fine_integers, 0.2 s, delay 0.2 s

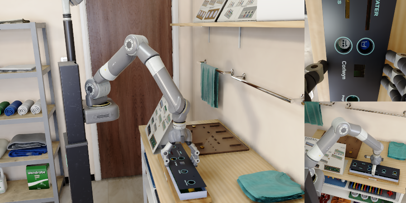R 353 -510 86, 1 0 -100, 98 -20 1, 109, tips 0 -66 176, 30 66 178, 0 66 178, -30 66 178. Base. Camera -190 -1717 738, 31 92 -26, 94 -33 -4
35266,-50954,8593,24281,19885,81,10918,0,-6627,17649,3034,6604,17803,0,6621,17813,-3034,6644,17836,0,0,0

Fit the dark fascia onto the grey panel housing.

35278,-51020,7392,24140,19946,6,9418,0,-5371,17680,3034,5892,17874,0,5934,17863,-3034,6045,17878,2,-1,4
